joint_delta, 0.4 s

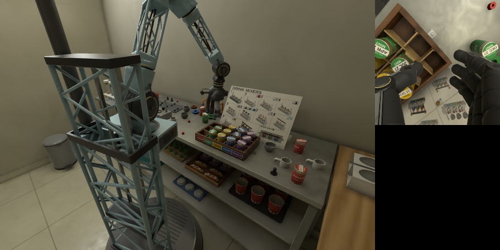R joints -1 22 -31 128 29 39 -83, 505 -182 935, 2 12 -99, 86 51 8, 56, tips 0 -41 176, 30 39 178, 0 39 178, -30 38 178. Torso joints 478. Base. Camera -435 -510 1367, 78 43 -46, 47 -88 -3

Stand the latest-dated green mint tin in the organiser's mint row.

R393526502456491477626501t500499500i500500500m500500500r500500500 B500500500
